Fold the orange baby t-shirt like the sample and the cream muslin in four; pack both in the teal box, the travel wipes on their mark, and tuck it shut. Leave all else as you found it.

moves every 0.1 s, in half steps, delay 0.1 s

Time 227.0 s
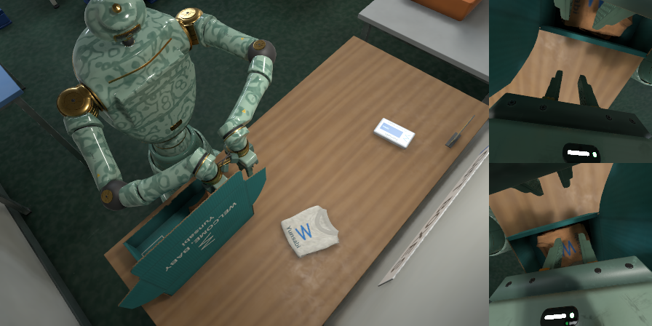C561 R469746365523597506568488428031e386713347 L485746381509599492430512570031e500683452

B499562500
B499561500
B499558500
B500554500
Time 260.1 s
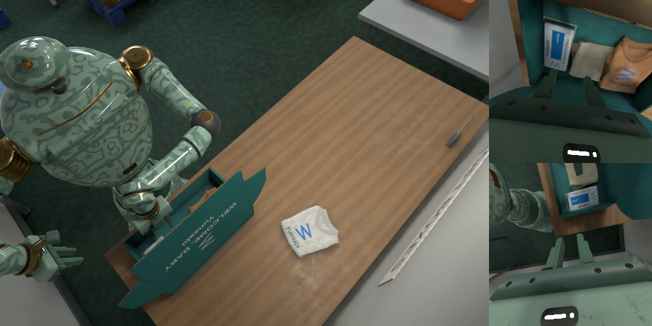C561 R370706302523594525571501429025e291686289 L416741327503598483571510570051e454696395

R500446500e500448506 L500446500e494438508
R501452502e498450507 L501452502e491446506
R501456502e496452507 L501456502e491450506
R500456500e498454507 L498456501e491450504
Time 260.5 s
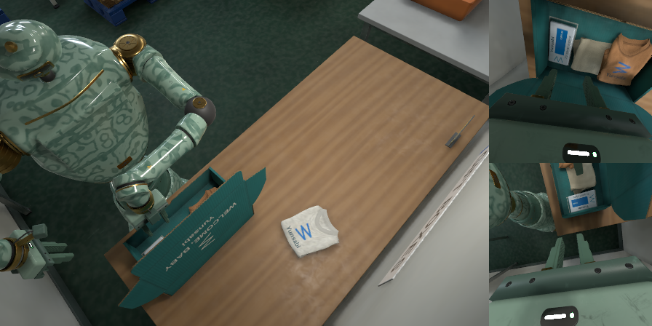C561 R370695302523594525571502429025e291674290 L416730327503598482571511570051e453683397

R500456500e498456507 L500458500e491452504
R500458500e498456507 L500458500e491454504
R500456500e497454505 L500456500e491454504
R500458500e497454505 L500458500e491454504
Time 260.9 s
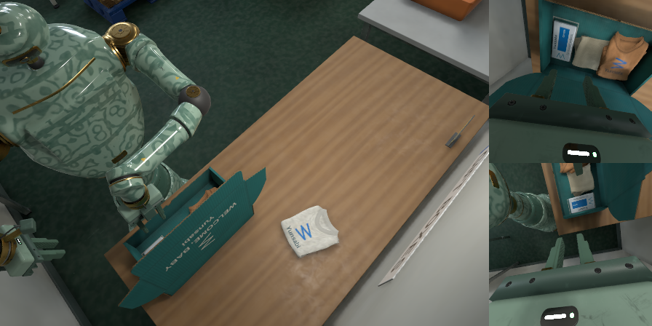C561 R370686302523594525571502429025e290664291 L416721327503598482571511570051e451672398

R500460500e497454505 L501460502e491456504
R501468502e495458505 L501466502e491460504
R501480502e495470503 L498480501e492474500
hold
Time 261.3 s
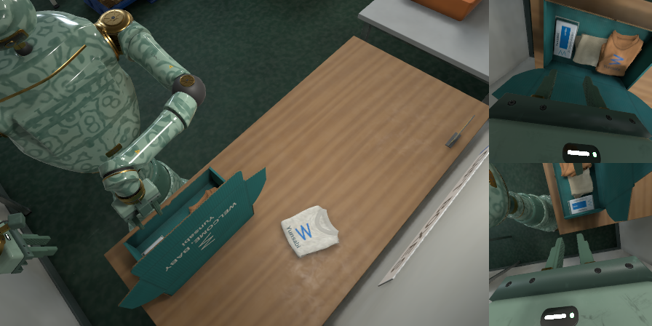C561 R370678302523594525571502429025e290654292 L416713327503598482571511570051e449663400

L500498500502500499500
L502498499
L501496502500500500500
hold
